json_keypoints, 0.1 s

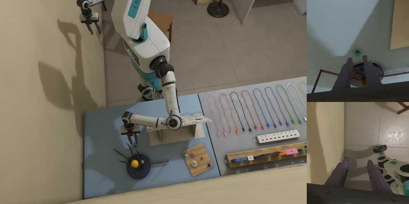R 240 -460 301, 0 0 -100, -87 49 0, 52. L 423 406 69, 18 37 -91, -89 45 1, 28. Base. Camera 393 752 1395, -18 -37 -91, -85 53 -5
{"right": {"points": [240.2, -460.0, 420.9, 271.6, -477.5, 301.0, 209.1, -442.4, 300.9]}, "left": {"points": [401.3, 362.3, 178.6, 401.1, 417.2, 69.2, 444.0, 395.6, 68.8]}, "base": [0.0, 0.0, 0.000]}

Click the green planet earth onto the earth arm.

{"right": {"points": [240.3, -460.3, 420.8, 271.6, -477.8, 300.9, 209.2, -442.7, 300.8]}, "left": {"points": [402.0, 364.9, 174.1, 402.7, 419.5, 64.6, 445.5, 397.8, 64.6]}}
